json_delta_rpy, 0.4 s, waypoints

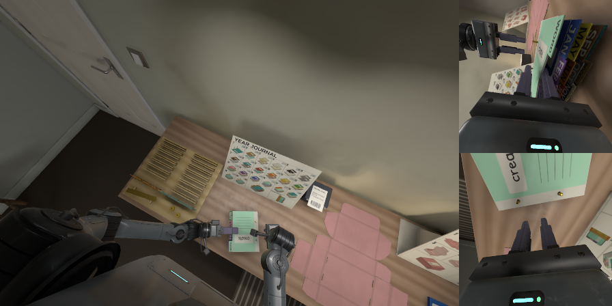R 244 -156 100, -2 3 -100, 88 47 0, 24. L 186 -15 79, 46 -87 -20, -9 17 -98, 20. Base. Head 29 68. Camera 210 27 982, 33 18 -93, 48 -88 0

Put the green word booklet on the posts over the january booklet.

{"right": {"position": {"x": 0.0, "y": 0.4, "z": 0.0}}, "left": {"position": {"x": -15.2, "y": 56.9, "z": 37.4}, "rotation": {"roll": 2.2, "pitch": -5.4, "yaw": -1.1}}, "base": {"forward": 0.0, "left": -0.2, "turn_left": 0.0}}
